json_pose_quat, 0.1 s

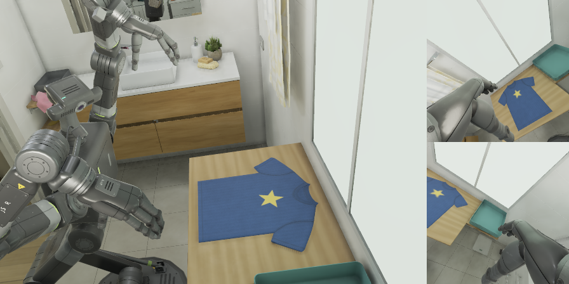R 326 -490 455, -8 6 -100, 99 -8 -8, 96, tips 15 -12 123, 21 106 124, 4 106 125, -13 107 122, -28 104 102. L 365 -46 620, 0 0 -100, -100 0 0, 96, tips 15 12 123, 21 -106 124, 4 -106 125, -13 -107 122, -28 -104 102. Base. Camera 551 -994 961, -5 83 -55, 99 -3 -14
{"right": {"position": [0.326, -0.490, 0.455], "rotation": [0.049, -0.733, -0.678, 0.007], "gripper": 0.096, "thumb": [0.015, -0.012, 0.123], "index": [0.021, 0.106, 0.124], "middle": [0.004, 0.106, 0.125], "ring": [-0.013, 0.107, 0.122], "little": [-0.028, 0.104, 0.102]}, "left": {"position": [0.365, -0.046, 0.620], "rotation": [0.001, -0.707, 0.707, 0.000], "gripper": 0.096, "thumb": [0.015, 0.012, 0.123], "index": [0.021, -0.106, 0.124], "middle": [0.004, -0.106, 0.125], "ring": [-0.013, -0.107, 0.122], "little": [-0.028, -0.104, 0.102]}, "base": [0.000, 0.000, 0.000]}

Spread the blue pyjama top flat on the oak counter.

{"right": {"position": [0.322, -0.505, 0.401], "rotation": [0.089, -0.742, -0.664, 0.016]}, "left": {"position": [0.366, -0.046, 0.619], "rotation": [0.000, -0.707, 0.707, 0.000]}}
